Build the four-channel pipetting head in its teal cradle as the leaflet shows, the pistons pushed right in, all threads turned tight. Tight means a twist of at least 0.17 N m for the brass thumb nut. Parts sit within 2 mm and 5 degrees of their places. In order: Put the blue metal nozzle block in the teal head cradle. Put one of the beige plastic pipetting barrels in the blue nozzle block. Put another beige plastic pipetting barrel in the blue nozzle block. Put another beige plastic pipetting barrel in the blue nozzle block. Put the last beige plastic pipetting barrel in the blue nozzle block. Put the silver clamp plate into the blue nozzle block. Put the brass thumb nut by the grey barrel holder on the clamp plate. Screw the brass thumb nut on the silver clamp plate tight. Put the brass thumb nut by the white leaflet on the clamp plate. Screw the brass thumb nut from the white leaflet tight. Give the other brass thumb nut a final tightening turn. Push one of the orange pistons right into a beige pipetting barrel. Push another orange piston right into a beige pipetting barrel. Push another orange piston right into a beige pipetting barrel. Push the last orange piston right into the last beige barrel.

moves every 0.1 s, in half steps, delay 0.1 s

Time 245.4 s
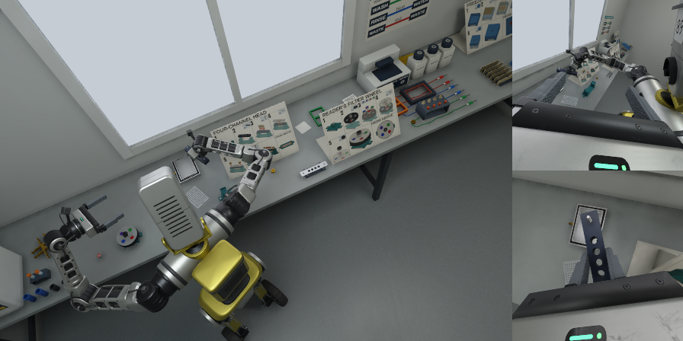C557 R369858510460586532563500578030e459829475 L330770396566525571574497433110e292821326

B500500549
L500500498 B500500555
B500500561
R500498498 B500500567
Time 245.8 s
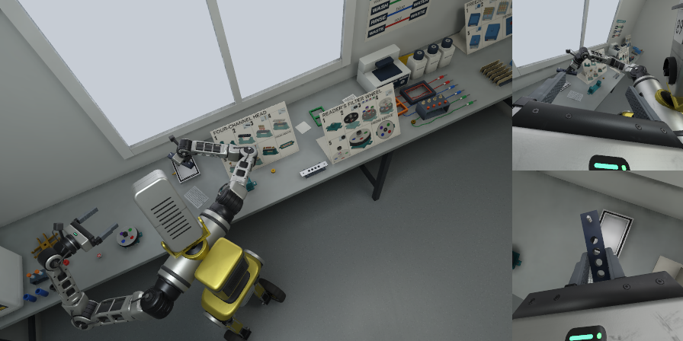C557 R348858503456586526551500586030e441830481 L325770384555525580583497444110e298821309

B500500572
B500500575
R500498500 B500500578
B500500581
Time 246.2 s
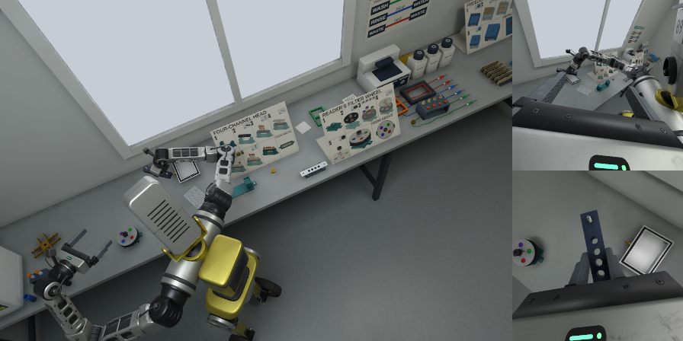C557 R318858486451586516532500595030e414830485 L321770365537525590593497463110e311821286

R500498498 B500500583
R500498498 B500500583
B500500583
B500500583
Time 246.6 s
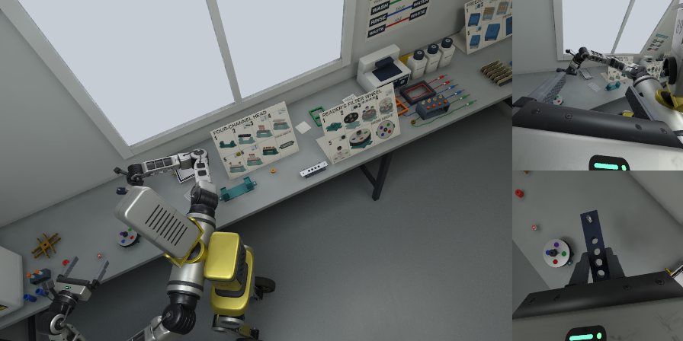C557 R289858459449586504508500600030e383830482 L322770343513525596599497487110e331821264

B500500582
B500500579
B500500576
B500500573
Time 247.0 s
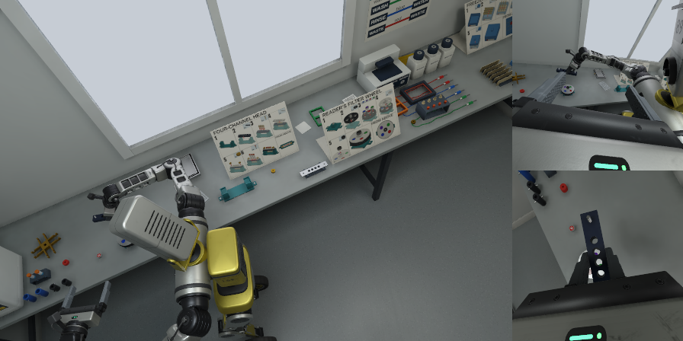C557 R268858426449586491483500599030e353830471 L328770322490525596599497511110e356821247

B500500568
B500500563
R500498502 B500500557
B500500551
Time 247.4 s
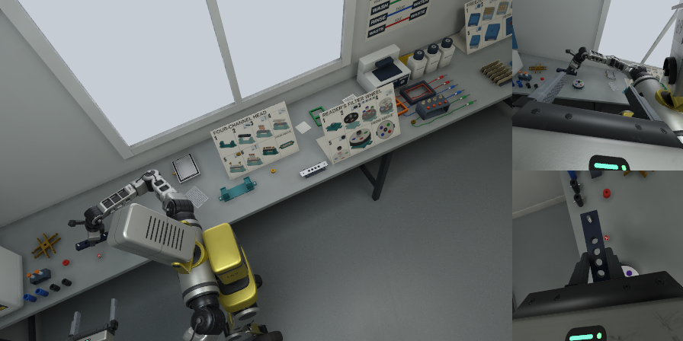C557 R257858395452586481463500593030e331830457 L337770306470525592595497532110e380821239

B500500544
R500498502 B500500537
B500500530
B500500522
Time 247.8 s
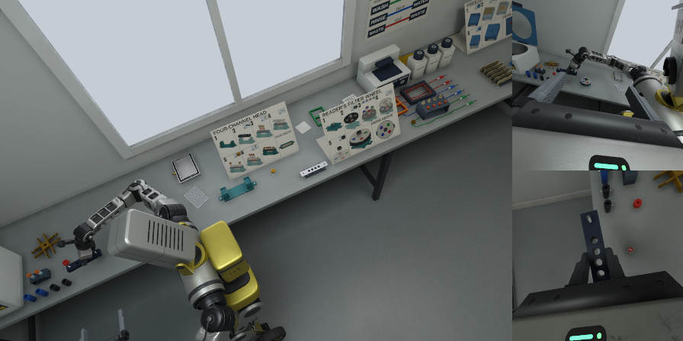C557 R253858376455586475452500588030e318830445 L344770297459525588590497543110e397821235

R502500502 B500500514
R501500504 L498500502
hold
hold
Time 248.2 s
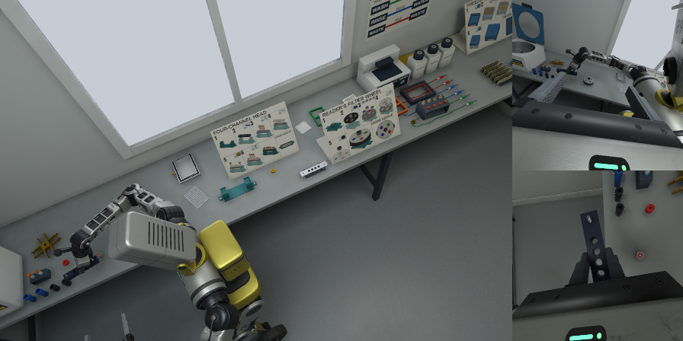C557 R252858367457586473447500585030e314830441 L348770293454525585587497548110e402821235

hold
hold
B499500500
B495500499
B489500498
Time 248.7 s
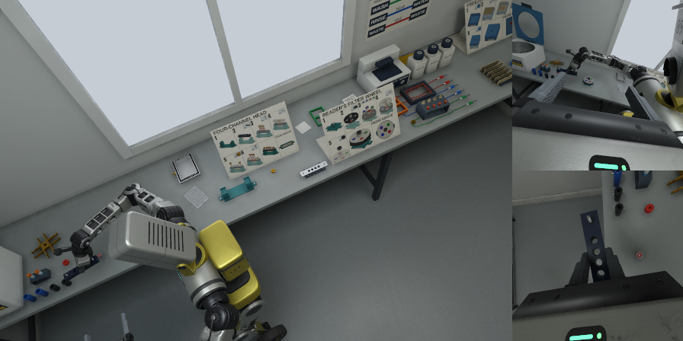C557 R252858368457586473447500585030e314829441 L348770294454525585588497548110e402821235

B483500498
B477500497
B471500496
B465500495
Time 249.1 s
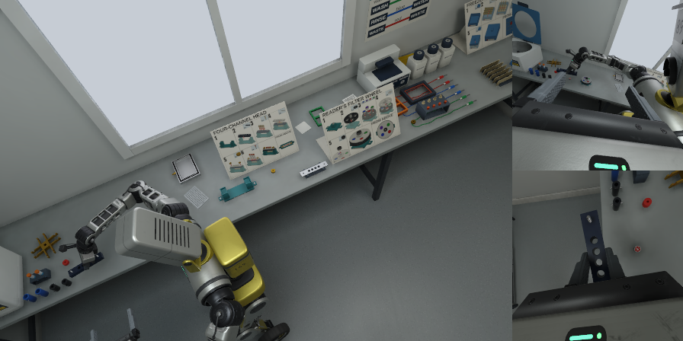C557 R258858372456586473447500585030e321830445 L353770297454525585588497548110e407821239

B460500494
B456500493
B451501492
B446501492
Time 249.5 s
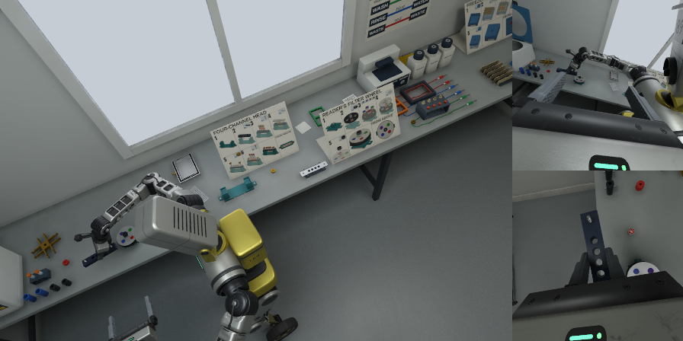C557 R273858384456586474449500586030e337830456 L366770307456525586589497546110e419821247

B442500492
B439500491
B435501490
B432501490
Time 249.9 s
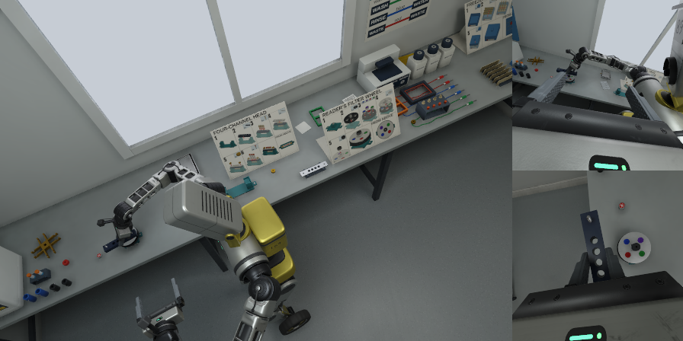C557 R295858400455586475451500587030e360830470 L386770321458525587590497544110e438821260

B430501490
B429501489
B428501489
B426500489
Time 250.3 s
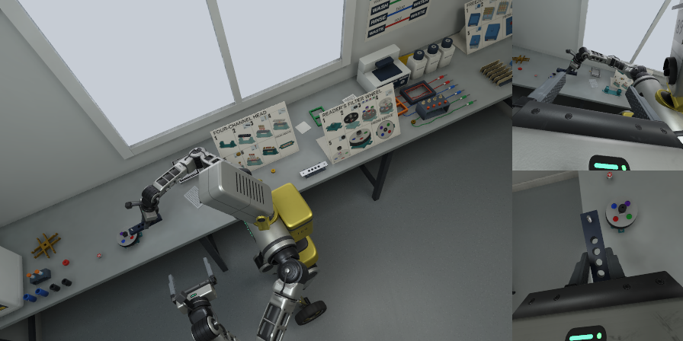C557 R322858418454586476454500589030e390829487 L411770337461525589591497541110e461821274

B426500489
B426501489
B427501489
B428501489
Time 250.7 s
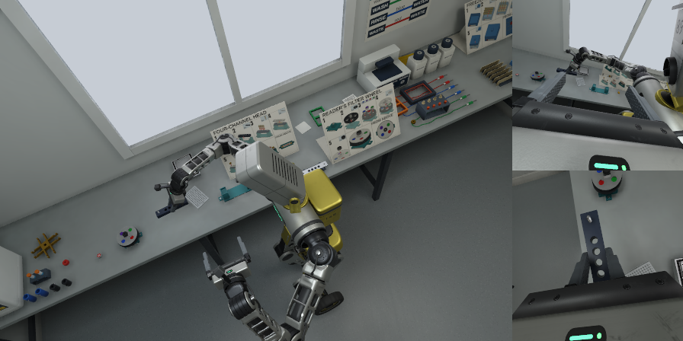C557 R352858438454586478457500590030e422829504 L438770353464525590592497538110e485821289

B429501490
B431500490
B434500490
B438501490
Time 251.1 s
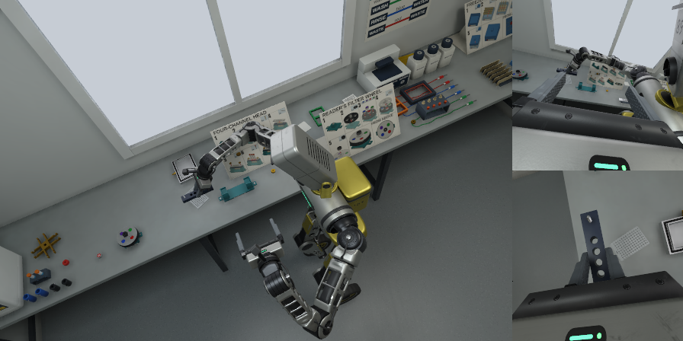C557 R377858453453586479459500591030e453829519 L461770366466525591593497535110e510821302

B441501491
B445500492
B449500493
B453500493
